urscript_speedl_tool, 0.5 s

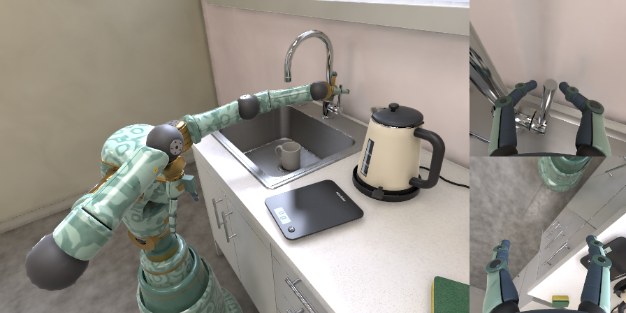R -161 432 475, 0 100 0, 38 0 93, 83, tips 0 -50 96, 0 49 97. L 359 467 1116, 70 31 65, 68 0 -73, 25, tips 0 18 96, 0 -17 97. Camera 1508, -7 54 84, 99 13 0

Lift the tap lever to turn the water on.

speedl(in_tool([0.000, 0.000, 0.000, 0.00, 0.00, 0.00]), a=5) # right
rq_move(0) # right
set_thumb([0.000, 0.000, 0.000]) # right
set_index([0.000, 0.000, 0.000]) # right
speedl(in_tool([0.000, 0.000, 0.000, 0.00, 0.00, 0.00]), a=5) # left
rq_move(229) # left
set_thumb([0.000, -0.012, 0.000]) # left
set_index([0.000, 0.014, 0.000]) # left
